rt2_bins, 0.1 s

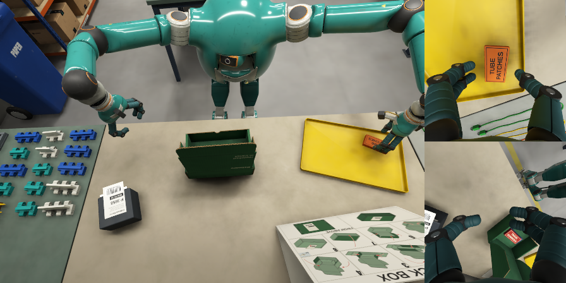R 499 -359 206, -15 10 -98, -83 52 18, 44, tips 0 -31 130, 12 30 131, -12 30 131. L 477 547 56, -1 1 -100, -88 47 1, 69, tips 0 44 146, 12 -42 147, -12 -43 147. Base. Camera 862 -14 785, -45 -10 -89, -5 100 -9

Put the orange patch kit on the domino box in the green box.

0 128 128 128 128 128 128 166 128 128 128 128 128 128 128 128 128 128 128 122 128 128 128 114 128 128 128 128 128 128 128 128 128 128 128 128
